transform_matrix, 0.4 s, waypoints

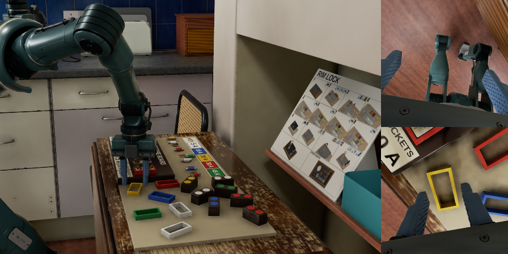R 212 -430 790, 0 0 -100, 54 -84 0, 44. L 311 167 1076, 0 0 -100, 0 -100 0, 110. Base. Camera -701 -1288 1294, 77 57 -27, 60 -80 1
right matrix: 0.840 0.542 -0.002 0.212 0.542 -0.840 -0.001 -0.430 -0.003 0.000 -1.000 0.790; gripper: 0.044
left matrix: 1.000 0.002 0.001 0.311 0.002 -1.000 -0.002 0.167 0.001 0.002 -1.000 1.076; gripper: 0.110
base: 0.000 0.000 0.000

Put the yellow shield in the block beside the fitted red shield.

right matrix: 0.840 0.542 -0.008 0.212 0.542 -0.840 -0.001 -0.430 -0.008 -0.004 -1.000 0.776
left matrix: 1.000 0.002 0.000 0.311 0.002 -1.000 -0.002 0.167 0.000 0.002 -1.000 1.076
